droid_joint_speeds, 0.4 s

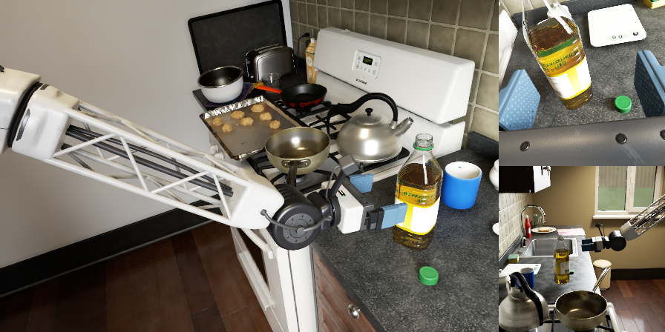R joints 10 9 26 94 -12 -32 9, 995 -156 1116, 99 -7 -14, -7 -100 0, 94. Camera 635 -597 1556, 22 82 -52, 93 -35 -15

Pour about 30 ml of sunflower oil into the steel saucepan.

[0.10, 0.24, -0.13, -0.13, -1.28, -0.31, 0.95, 0.00]
